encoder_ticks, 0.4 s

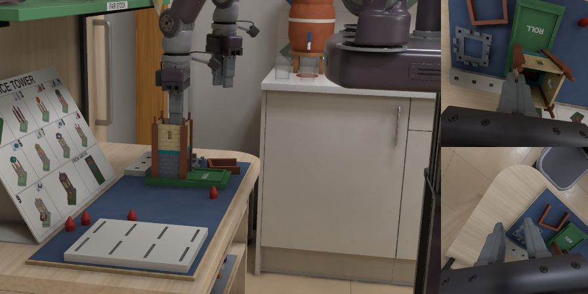R joints 8 13 51 86 0 29 -57, 420 -238 208, 1 0 -100, -76 65 -1, 32. L joints -25 50 24 70 0 36 28, 488 -12 149, 0 0 -100, -5 100 0, 3. Torso joints 897. Base. Camera 112 1452 467, 18 -95 -25, -98 -19 2
2135,2201,2632,3023,2047,2377,1395,32,1762,2616,2324,2842,2045,2457,2371,3,897,0,0,2048

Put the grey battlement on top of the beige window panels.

2135,2201,2632,3023,2047,2377,1395,32,1762,2618,2324,2840,2045,2458,2372,16,897,0,0,2048
